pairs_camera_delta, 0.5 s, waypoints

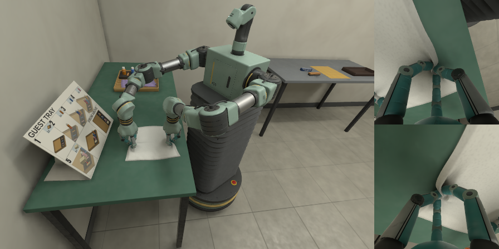R -300 104 940, -7 77 63, 98 -4 17, 13, tips 0 4 144, 16 11 144, -17 11 145. L -84 94 977, -8 77 64, 98 -4 17, 8, tips 0 0 145, 13 -10 145, -16 -10 144. Base. Camera 715, 7 -77 -64

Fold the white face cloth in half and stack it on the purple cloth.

R: position x=+1 y=-50 z=-67 rotation rx=-0.6 ry=-5.2 rz=-1.2 grip=-13 thumb thumb_x=+0 thumb_y=+9 thumb_z=-5 index index_x=-11 index_y=-8 index_z=-5 middle middle_x=+12 middle_y=-8 middle_z=-6 | L: position x=-5 y=-61 z=-55 rotation rx=-1.3 ry=-4.9 rz=-1.3 grip=-8 thumb thumb_x=+0 thumb_y=-10 thumb_z=-6 index index_x=-14 index_y=+10 index_z=-9 middle middle_x=+9 middle_y=+6 middle_z=-5 | base forward=+0 left=+0 turn_left=+0.0
